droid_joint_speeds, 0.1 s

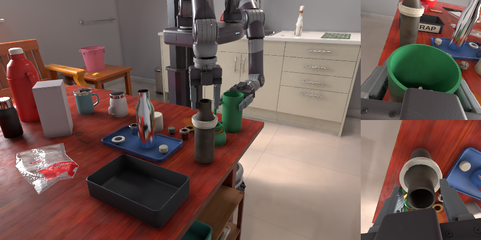R joints 45 59 10 68 0 44 0, 418 -549 949, -1 1 -100, -71 -71 0, 62. L joints -43 84 27 54 -49 -68 11, 360 -299 862, 3 -98 -22, -100 -3 0, 87. Torso joints 815. Base. Camera 894 -1172 1252, -62 66 -41, 74 67 -3

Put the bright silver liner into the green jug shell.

[0.05, -0.31, -0.05, 0.15, 0.00, 0.22, -0.05, 0.35, 0.00, 0.00, 0.00, 0.00, 0.00, 0.01, 0.00, 0.22, 0.000, 0.000, 0.000, 0.00]
